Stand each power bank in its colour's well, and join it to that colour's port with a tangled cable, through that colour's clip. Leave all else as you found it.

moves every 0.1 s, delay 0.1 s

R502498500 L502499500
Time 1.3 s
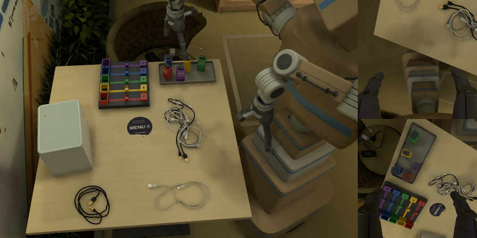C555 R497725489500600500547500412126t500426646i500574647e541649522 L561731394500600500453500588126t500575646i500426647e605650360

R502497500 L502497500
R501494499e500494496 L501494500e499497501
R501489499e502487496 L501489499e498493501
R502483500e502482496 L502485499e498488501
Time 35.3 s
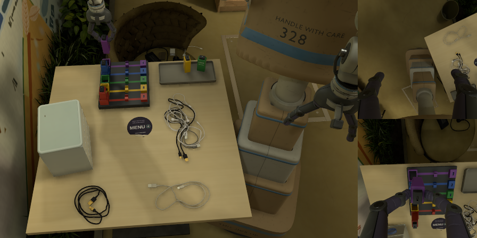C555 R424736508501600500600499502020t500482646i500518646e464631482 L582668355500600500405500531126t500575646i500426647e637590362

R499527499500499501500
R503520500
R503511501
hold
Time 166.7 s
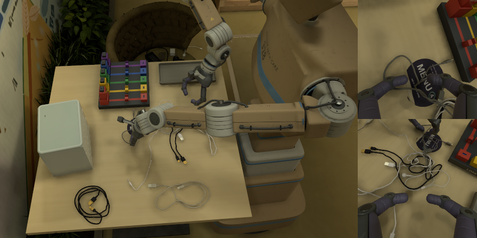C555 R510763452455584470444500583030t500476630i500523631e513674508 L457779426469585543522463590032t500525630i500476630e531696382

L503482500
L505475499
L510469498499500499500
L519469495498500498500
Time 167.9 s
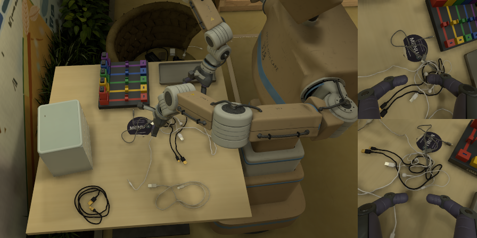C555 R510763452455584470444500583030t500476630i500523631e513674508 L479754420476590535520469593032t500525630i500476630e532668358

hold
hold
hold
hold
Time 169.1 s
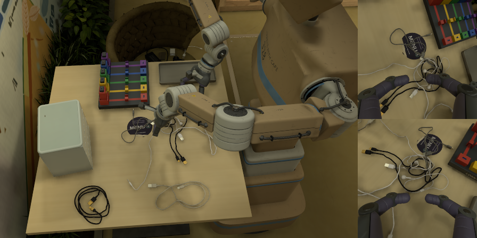C555 R507761452457585469440499580023t500480630i500520631e513673512 L482752419478589539524466591026t500522630i500479630e533667354

R462473490505478498500t500502500i500495500 L529471480513514500500
R458471490504476498500t500502500 L529472481513514500500t500497500
R456470490504475498500t500501500i500499500 L523476486510511500500t500499499i500503499
R456471490503474498500t500504497i500492496 L515484491507508500500t500493496i500513494
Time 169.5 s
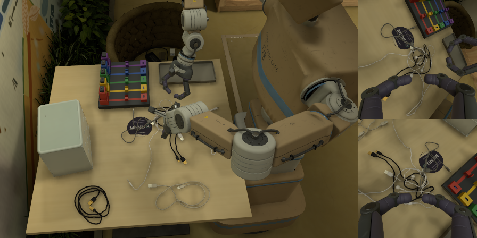C555 R494753449468588465422496562016t500482630i500515631e514667523 L492742412485582556538453580020t500519630i500482630e542664335

R460473490502476498500t500502500i500499500e502485479 L508492496504504499500t500498499i500504499
R465477492501479498500t500504498i500493497e506475469 Lt500493497i500510495
R474481494500484499500t500500502i500503502e508474468 Lt500503502i500493503
R483485497500490501500e506485476 Lt500503502i500493503
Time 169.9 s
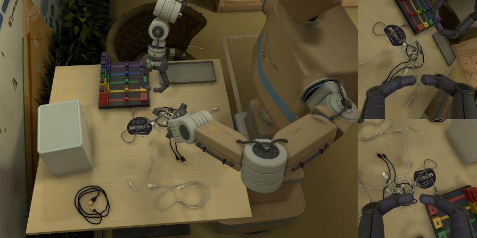C555 R474740444487591460404498527008t500486629i500511629e515659515 L497737409491576564545446571007t500514628i500490627e546665330

R493493500500495501500e502496487 Li500492504
R499498501
hold
Ri500501500
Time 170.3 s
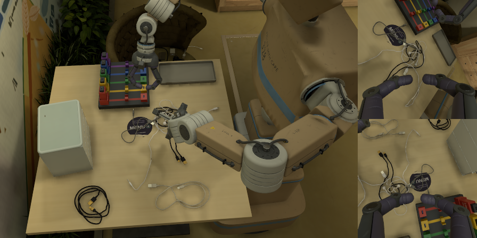C555 R469737443491591459401498517011t500486630i500513630e517654509 L497737409491576564545446571016t500517630i500484630e546664330

hold
hold
R502499502
hold
hold
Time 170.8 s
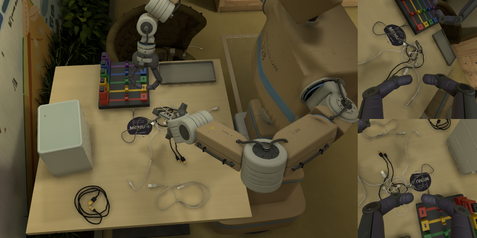C555 R469737443491591459401498517012t500486630i500514631e517654509 L497737409492577564544446571017t500517630i500484630e546664330

hold
B499496504
B498484516
L502498502 B497469532
B497457544
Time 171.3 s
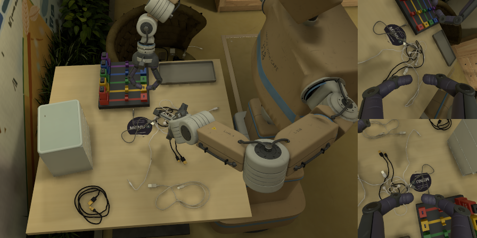C555 R469737442492591459401498515012t500486630i500514631e516654511 L498737409490576564543445572017t500517630i500484630e548664332

B496450550
B496450550
B496458543
R501499499 B497472529
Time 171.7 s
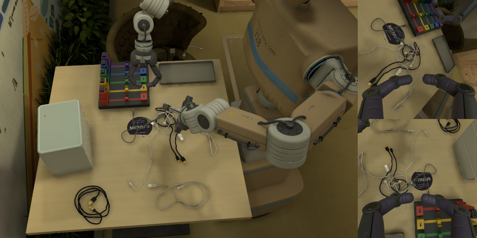C555 R469737446498591458400498501012t500486630i500514631e506654518 L502737416481577561532446578017t500517630i500484630e563664346

B499487513
hold
hold
hold
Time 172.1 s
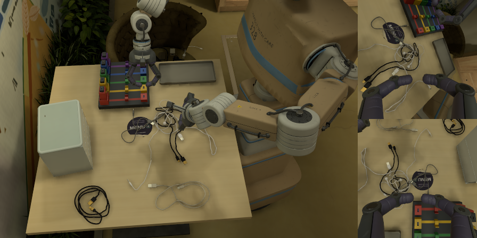C555 R469737446500591458400498495012t500486630i500514631e502654520 L504737418478577560528446579017t500517630i500484630e569664351

hold
hold
hold
hold
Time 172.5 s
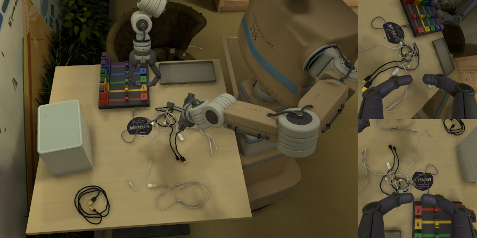C555 R469737446500591458400498495012t500486630i500514631e502654520 L504737418478577560528446579017t500517630i500484630e569664351

L501499501
R501504501e500507497 L501504501e498513499
R501513501e500514497 L501512501e498527497
R501520501e499521497 L501520501e497536497
R501522501e498523498 L501522501e497537498
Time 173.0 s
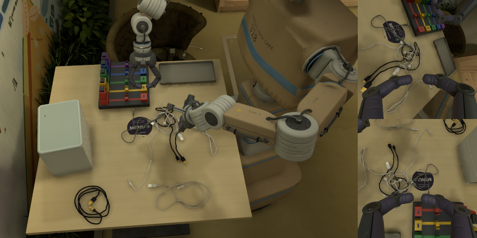C555 R469740445500591458400498495012t500486630i500514631e502656520 L504740418478576560528446579017t500517630i500484630e568670350

R501519501e498521498 L501519501e497534498
R502515502e499518498 L501515501e497531499
Re500511498 L501506501e498522500
R501500501 Le498511501
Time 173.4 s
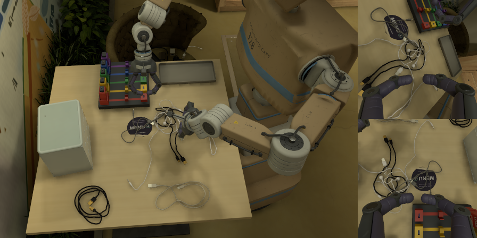C555 R469749445500591458400498495012t500486630i500514631e501665520 L504749418478576561528446579017t500517630i500484630e568685349

R501498501
hold
hold
R497506500
